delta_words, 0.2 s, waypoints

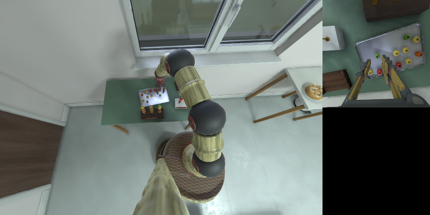R -3 979 538, 1 100 -1, -100 1 3, 37. Base. Camera 1082, 0 93 36, 100 0 0

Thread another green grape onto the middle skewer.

R left 2 down 18 away 1 tipaway 1
